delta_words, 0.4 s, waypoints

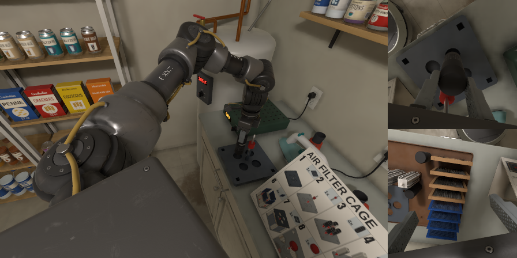R 465 348 -228, 0 100 0, -59 0 81, 110. L 210 549 537, 0 100 0, 49 0 87, 38. Base. Head 54 43. Camera 1586, 0 69 73, 100 0 0

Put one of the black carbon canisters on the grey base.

R right 0 L down 24 tipaway 0 close 10 B500500500 E499500
